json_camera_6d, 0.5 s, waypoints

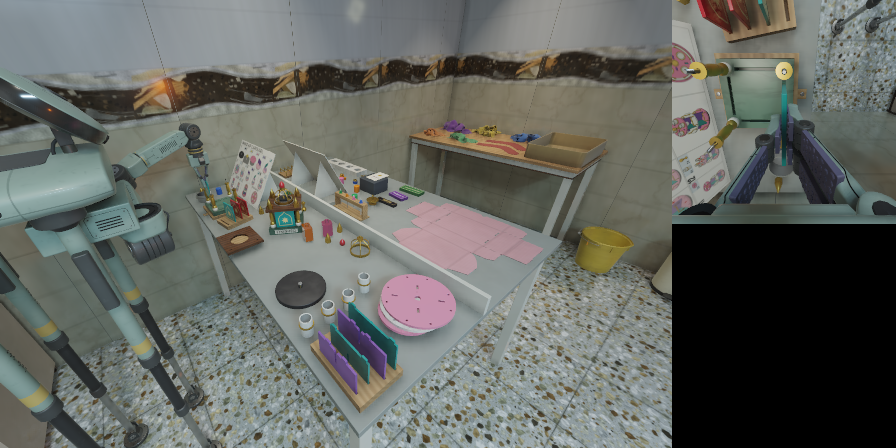R -640 -202 1371, 4 86 51, -80 34 -50, 4. Base. Camera 663, -4 -86 -51
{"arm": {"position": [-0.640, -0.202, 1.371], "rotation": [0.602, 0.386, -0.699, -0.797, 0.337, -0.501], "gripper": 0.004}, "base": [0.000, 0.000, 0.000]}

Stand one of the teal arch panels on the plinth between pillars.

{"arm": {"position": [-0.638, -0.152, 1.401], "rotation": [0.602, 0.387, -0.698, -0.797, 0.336, -0.501], "gripper": 0.000}, "base": [0.000, 0.000, 0.000]}
